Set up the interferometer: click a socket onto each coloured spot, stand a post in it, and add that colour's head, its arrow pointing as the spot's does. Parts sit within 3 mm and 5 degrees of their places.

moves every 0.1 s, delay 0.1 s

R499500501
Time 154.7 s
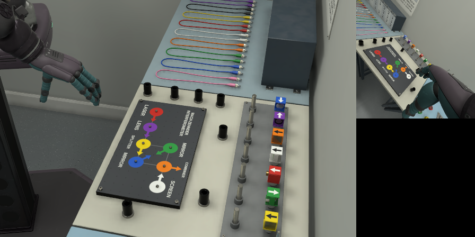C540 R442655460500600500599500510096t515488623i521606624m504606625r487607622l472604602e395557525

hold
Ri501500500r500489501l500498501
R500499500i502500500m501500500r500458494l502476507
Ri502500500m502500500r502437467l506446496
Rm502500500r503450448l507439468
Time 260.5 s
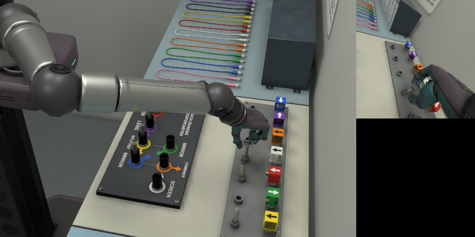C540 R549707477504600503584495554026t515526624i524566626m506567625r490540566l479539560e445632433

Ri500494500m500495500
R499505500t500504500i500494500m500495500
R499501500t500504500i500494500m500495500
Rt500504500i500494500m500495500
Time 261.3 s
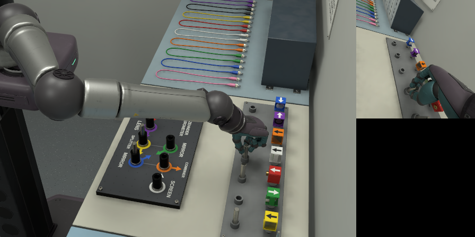C540 R550710477504600503584495554006t515533625i524552626m506556626r490540566l479539560e445634434

Rt501505498i499498499m500498498r500500499l500500499
Rt501509497i498497498m500496497r500500497l501500497
Rt501511496i498495498m500495497
Rt501510497r500500497l501501497
Rt501510497i499494498m499494498r500500497l501501497
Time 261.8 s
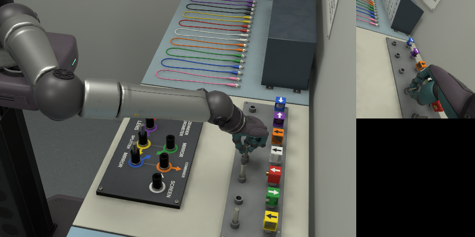C540 R550711477504600503584495554004t515535624i523552625m507556625r490540563l479539557e445634434

R499497500r500500497
R499489500r500500497l500500498
R497481501m500494497r500500497l500500498
R491476503e492485497
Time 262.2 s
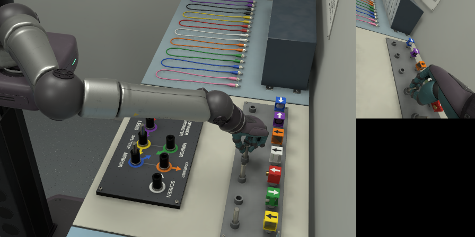C540 R550709477504600503584495554003t515536624i524551625m506556625r490540560l479540554e445632433

R483477504t500510497r500501497l500501498e485483494
R470479507e476478491
R459481509e470474490
R448485512500500500500r499501499l500501499e463470490
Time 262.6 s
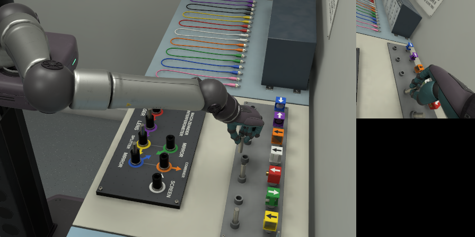C540 R543701478504600503584495554003t515536624i524551625m506556625r491541557l479541552e437624431

R441487514e459468492
R437489515e457467495
R436490515e456467498
R438491515e457470500
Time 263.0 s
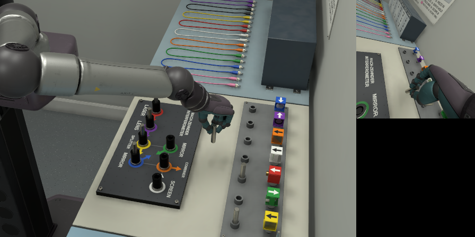C540 R522696483505600503584494554003t515536624i524551625m506556625r490542556l478542551e422612429

R441494514e460472503
R451499512e469478504
R463505509e479484504
R478507506e490492502
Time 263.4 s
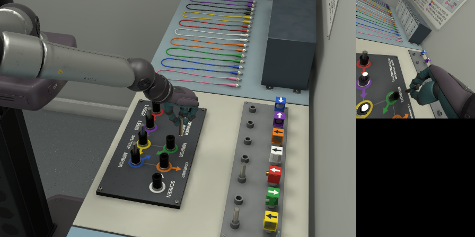C540 R502695487505600503584494554003t515536624i524551625m506556625r490542556l478542551e410603430

R489506503e497497501
R497504501e501500500
Re502501500
hold
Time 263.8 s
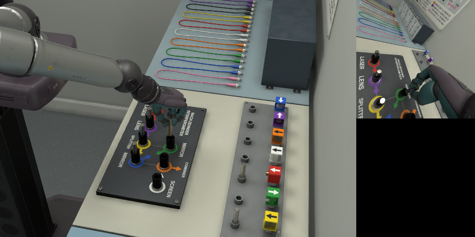C540 R498697488504600503584495554003t515536624i524551625m506556625r490542556l478542551e409602430

R499500501
hold
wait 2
R500501503497501500500e511485508
R500503505495500499500e520472516
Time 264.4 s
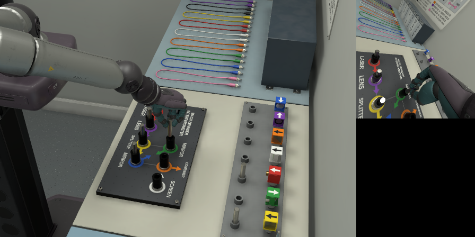C540 R498697488504600503584495554003t515536624i524551625m506556625r490542556l478542551e410601431

R500505505495500499500e520474516
R499508503e516486511
R499513501499500500500
R499516500
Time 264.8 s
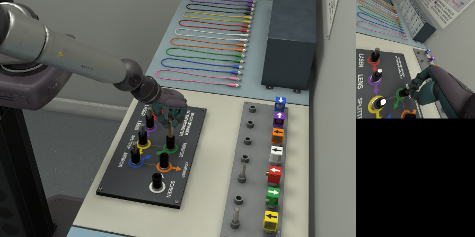C540 R498700489505600498584497554003t515536624i524551625m506556625r490542556l478542551e417594435

R499517500
R499514501
R499509500t499509498i499497499m500493497r500501499e503510495
R499505500e501506497
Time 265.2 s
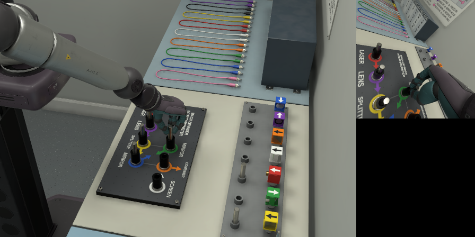C540 R498706489505600498584497554003t515536624i524551625m506556625r490542556l478542551e420598434

R499502500e501503499
Re500502499
hold
hold
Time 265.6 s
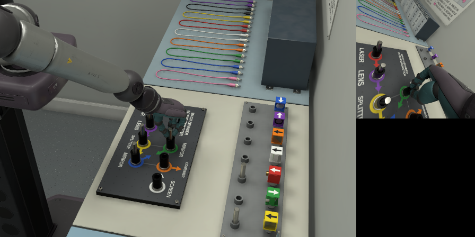C540 R498707489505600498584497554003t515535624i524551625m507556626r490543556l478542551e420599433

hold
R499501501t500505498i499498499m500496498
Rt500500499i500499500m500499500
Rt500498500i500502500m500502500
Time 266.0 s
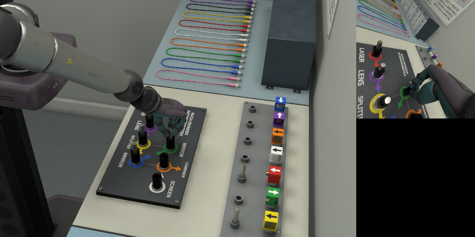C540 R498707489505600498584497554004t515535624i524551625m507556626r490543556l478542551e420599433

R499499500t500496500i500505500m500505500
R499490500t500490500i501515500m500511499r500499502l500499501e497489505
R499479500t500486500i500522499m500516499r500498506l501497503e495477512
R501472500t500491500i500516500m500511500r500499505l500498505e489478511
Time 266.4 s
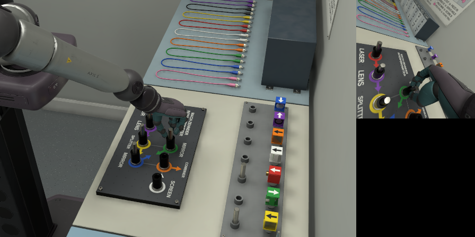C540 R498704489505600498584497554026t515525624i524565625m507567625r490541558l478540552e419596435

R503472499i499507500r500499503l500499503
R510477494r500500502l500500502
R519483487m500499500r500500502l500501503
R530490479501500500500r500500502
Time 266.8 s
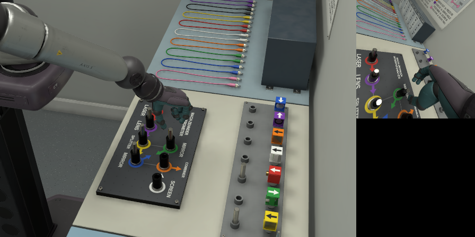C540 R503695486505600498584497554036t515521624i524572625m507572625r490541563l478540557e414596434

R540495474502500500500r500500502
R547499470r500500502l501500501e514546483
R550502468502500500500r500500502
R551503466r500500502
